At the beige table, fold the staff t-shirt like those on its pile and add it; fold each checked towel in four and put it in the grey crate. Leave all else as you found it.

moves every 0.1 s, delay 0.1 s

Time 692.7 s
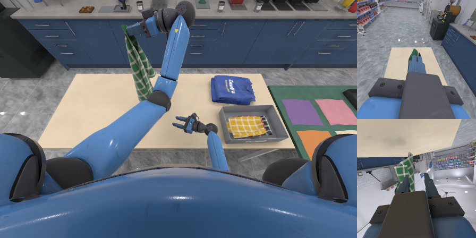C562 R494672335412529539460500408041e556652233 L450567384405527513516510598002e480601319 E500562

hold
hold
hold
hold
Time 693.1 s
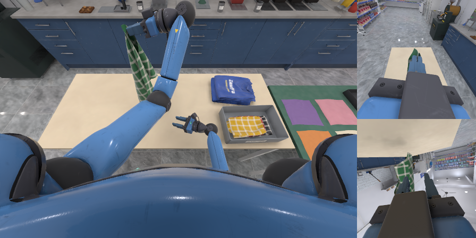C562 R494672335412529539460500408041e556652233 L450567384405527513516510598002e480601319 E500562

hold
hold
hold
hold
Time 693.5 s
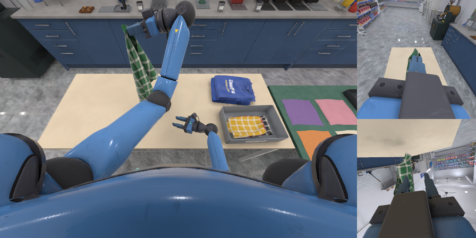C562 R494672335412529539460500408041e556652233 L450567384405527513516510598002e480601319 E500562

hold
hold
hold
hold
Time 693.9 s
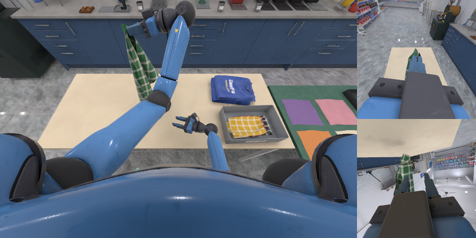C562 R494672335412529539460500408041e556652233 L450567384405527513516510598002e480601319 E500562

hold
hold
hold
hold
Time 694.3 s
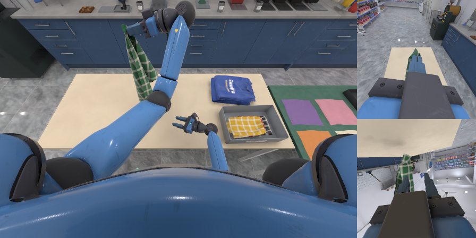C562 R494672335412529539460500408041e556652233 L450567384405527513516510598002e480601319 E500562

hold
hold
hold
hold
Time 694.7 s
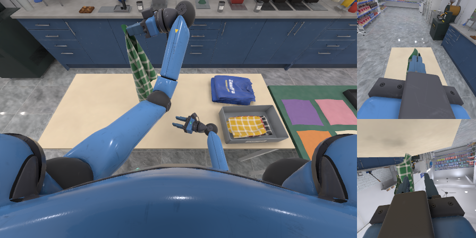C562 R494672335412529539460500408041e556652233 L450567384405527513516510598002e480601319 E500562

hold
hold
hold
hold
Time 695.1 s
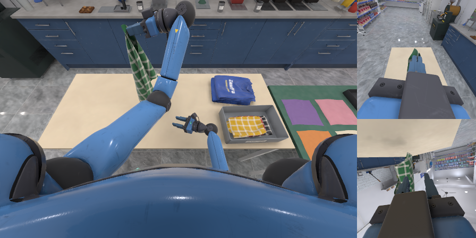C562 R494672335412529539460500408041e556652233 L450567384405527513516510598002e480601319 E500562

hold
hold
hold
hold
hold
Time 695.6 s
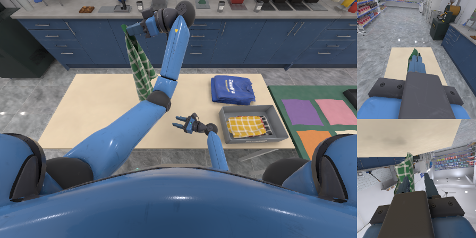C562 R494672335412529539460500408041e556652233 L450567384405527513516510598002e480601319 E500562

hold
hold
hold
hold
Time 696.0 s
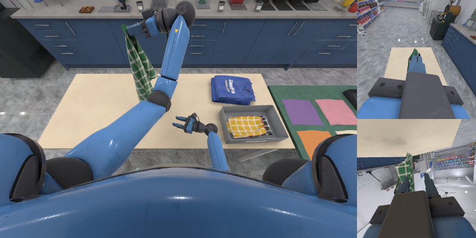C562 R494672335412529539460500408041e556652233 L450567384405527513516510598002e480601319 E500562

hold
hold
hold
hold
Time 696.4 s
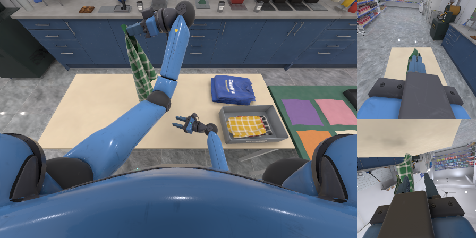C562 R494672335412529539460500408041e556652233 L450567384405527513516510598002e480601319 E500562

hold
hold
hold
hold
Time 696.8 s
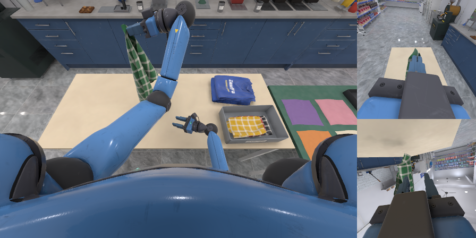C562 R494672335412529539460500408041e556652233 L450567384405527513516510598002e480601319 E500562

hold
hold
hold
hold
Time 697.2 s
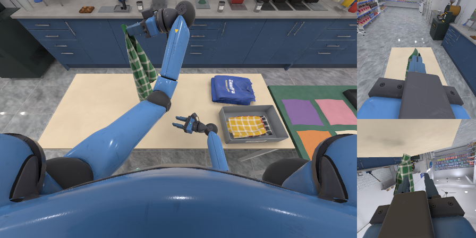C562 R494672335412529539460500408041e556652233 L450567384405527513516510598002e480601319 E500562

hold
hold
hold
hold
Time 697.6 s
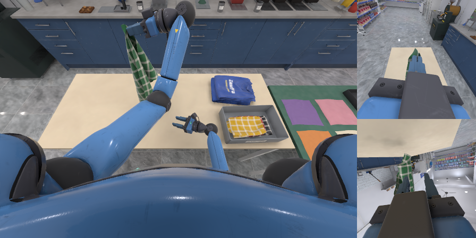C562 R494672335412529539460500408041e556652233 L450567384405527513516510598002e480601319 E500562

hold
hold
hold
hold
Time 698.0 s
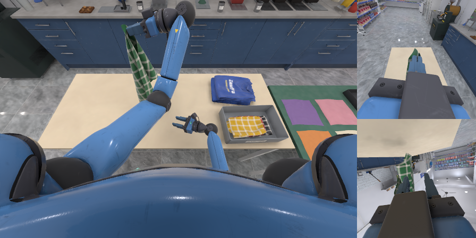C562 R494672335412529539460500408041e556652233 L450567384405527513516510598002e480601319 E500562

hold
hold
hold
hold
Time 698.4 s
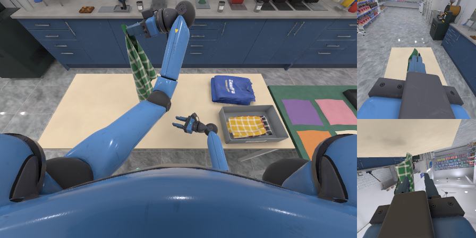C562 R494672335412529539460500408041e556652233 L450567384405527513516510598002e480601319 E500562

hold
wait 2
R501500500 L500500499
R505501500499500497500 L502500497
R510503500498500494500 L504499494500501500500
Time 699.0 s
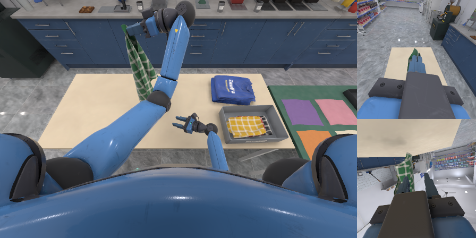C562 R494672335412529539460500409041e556652233 L450567384405527513516510598002e480601319 E500562

R516505500497501492500 L507499490501501501500
R520507500496501489500 L509499488501501501500
R522508499496501488500 L509500487501501501500
R523508500496501488500 L509500487501501501500
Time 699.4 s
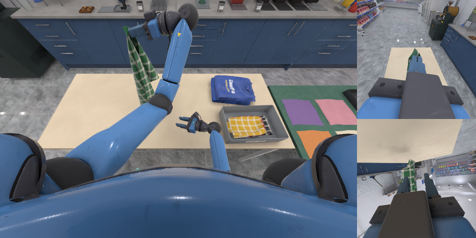C562 R501675335417542538459501409041e555652233 L452567380405527515518509598002e482603317 E500562

R522508500495500487500 L509500487501501502500
R522507500495500487500 L509500488502501502500
R522507500496501488500 L509499488502501501500
R522508500496501488500 L509499487501501501500
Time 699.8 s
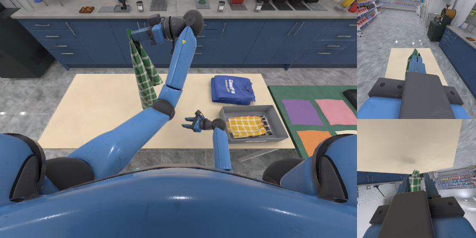C562 R511678335427559535459503409041e554652235 L456567375405524518520507598002e484607313 E500562

R522507500496501488500 L509500487501501501500
R521507500495501488500 L510500487501502501500
R516509500495501488500 L510500485501502501500
R510510501496501489500 L511501484502502501500
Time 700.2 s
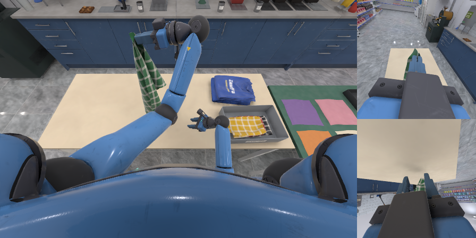C562 R521682335440573531458504409041e554653238 L461567369405523520522505597002e487611310 E500562

R508510501495502490500 L512501483502502501500
R507510501495502490500 L512501482501501502500
R507510501495502490500 L512501482501501502500
R508510501495502490500 L512502483502502501500
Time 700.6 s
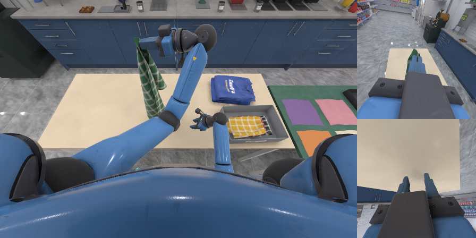C562 R525686336453584527456505410041e554653242 L466567361405520524525503597002e490615304 E500562

R508509501496502490500 L512501483502502501500
R508509500496502490500 L511501483501502502500
R508509500495502490500 L512501483501502502500
R508509501495502491500 L511501483502502501500
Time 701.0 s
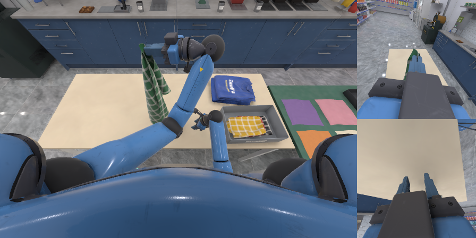C562 R528691336468592522454505411041e554653245 L471568354406518528528502596002e493618298 E500562

R506507501496501492500 L509501487
R504505500497501494500 L507501491501501501500
R502502500 L503500495
hold
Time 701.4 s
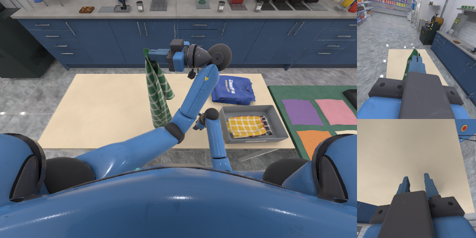C562 R531694337479596517453505412041e554653249 L475569348406516530531500595002e495621294 E500562

hold
R500500500
hold
hold
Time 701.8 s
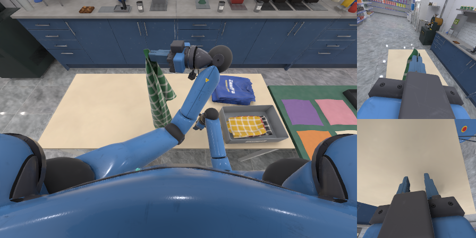C562 R531694337480596517453505412041e554653249 L476569348406515530531500595002e495621294 E500562

hold
hold
hold
hold
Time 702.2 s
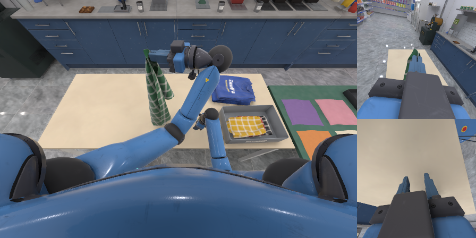C562 R531694337480596517453505412041e554653249 L476569348406515530531500595002e495621293 E500562

hold
hold
hold
hold
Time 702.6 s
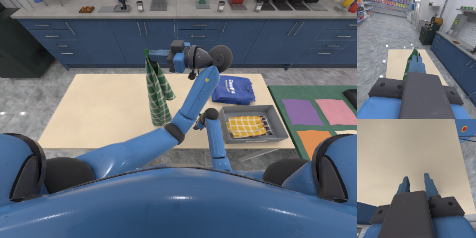C562 R531694337480596517453505412041e554653249 L476569348406515530531500595002e495621294 E500562

hold
hold
hold
hold
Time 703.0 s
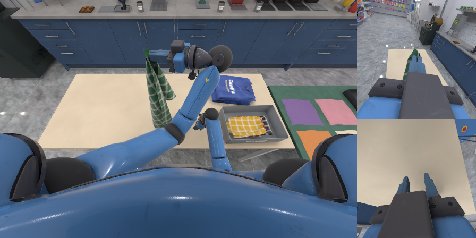C562 R531694337480596517453505412041e554653249 L476569348406515530531500595002e495621294 E500562

hold
hold
hold
hold
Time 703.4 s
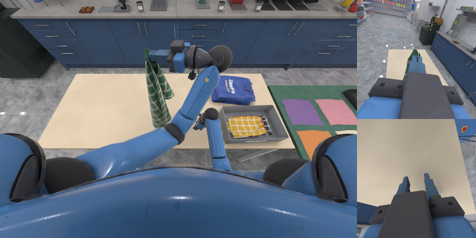C562 R531694337480596517453505412041e554653249 L476569348406515530531500595002e495621294 E500562

hold
hold
hold
hold
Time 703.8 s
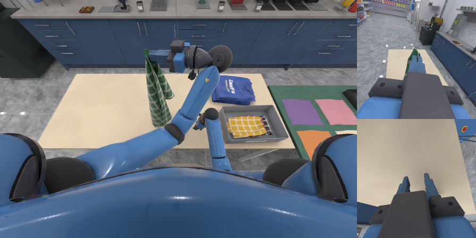C562 R531694337480596517453505412041e554653249 L476569348406515530531500595002e495621294 E500562

hold
hold
hold
hold
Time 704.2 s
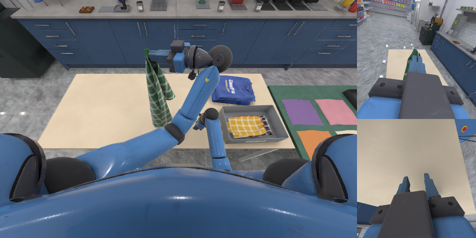C562 R531694337480596517453505412041e554653249 L476569348406515530531500595002e495621294 E500562

hold
hold
hold
hold
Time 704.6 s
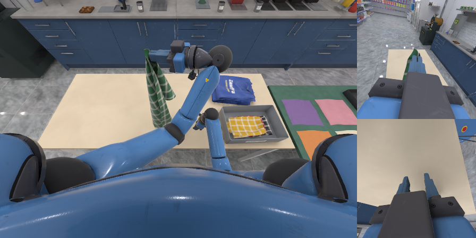C562 R531694337480596517453505412041e554653249 L476569348406515530531500595002e495621294 E500562

hold
hold
hold
hold
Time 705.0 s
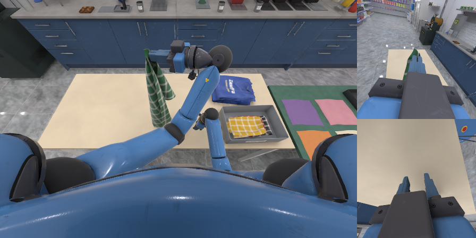C562 R531694337480596517453505412041e554653249 L476569348406515530531500595002e495621294 E500562

hold
hold
hold
hold
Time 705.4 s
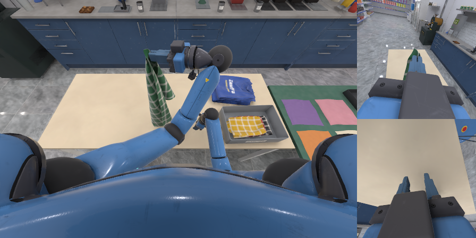C562 R531694337480596517453505412041e554653249 L476569348406515530531500595002e495621294 E500562

hold
hold
hold
hold
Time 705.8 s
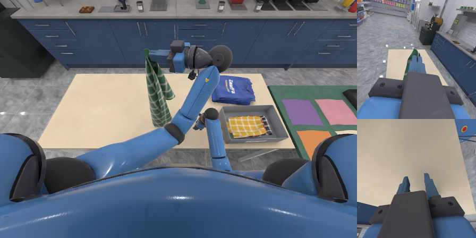C562 R531694337480596517453505412041e554653249 L476569348406515530531500595002e495621294 E500562

hold
hold
hold
hold
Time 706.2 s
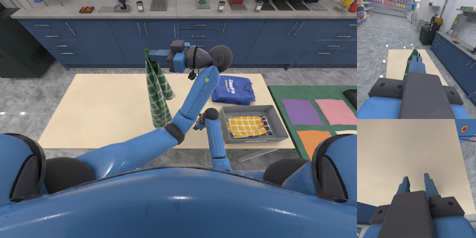C562 R531694337480596517453505412041e554653249 L476569348406515530531500595002e495621294 E500562

hold
hold
hold
L496504507500501498500
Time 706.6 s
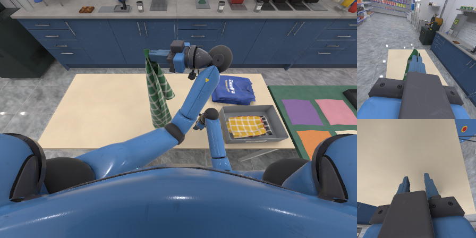C562 R531694337480596517453505412041e554653249 L476569348406515530531500595002e495621294 E500562

L491510516501502496500
L485515525502503494500
L481518532502504493500
L479520535502504492500
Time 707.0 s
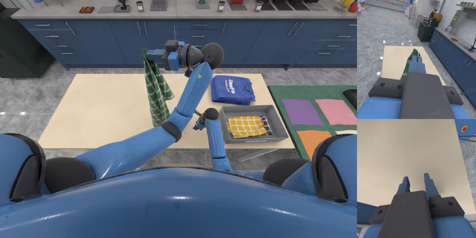C562 R531694337480596517453505412041e554653249 L471574356408521534534496594002e492622296 E500562

L480521534502504492500
L480522533502505492500
L480523531503506491500
L480525529503506490500
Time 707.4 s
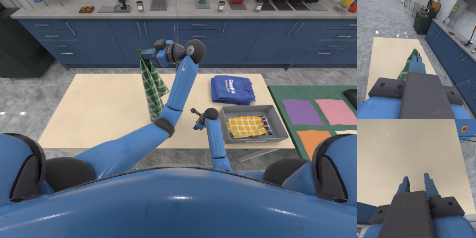C562 R531694337480596517453505412041e554653249 L461584371414531540538489592002e484623301 E500562

L479527528502506490500
L478528527502507490500
L479529527503507489500
L479529527503506489500
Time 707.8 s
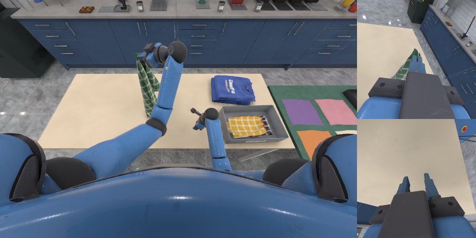C562 R531694337480596517453505412041e554653249 L452596384423542549544479587002e474626303 E500562

L479528526502507490500
L479529523500507490500
L478531520498508489500
L477532518497508489500
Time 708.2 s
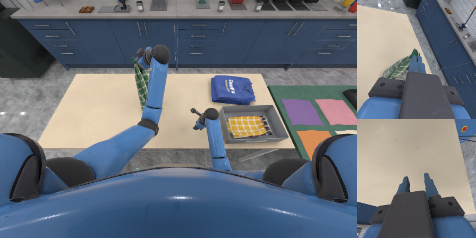C562 R531694337480596517453505412041e554653249 L442609395436553556548471583002e464629303 E500562

L476533517497508489500
L476533516496509489500
L477533516496509490500
L477533514495508491500
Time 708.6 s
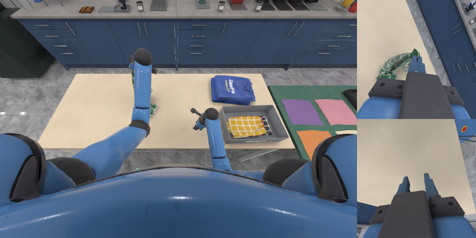C562 R531694337480596517453505412041e554653249 L432624403453566559553467578002e454631303 E500562

L476533511494508491500
L475533507493508492500
L473533505492508494500
L473533503492508495500
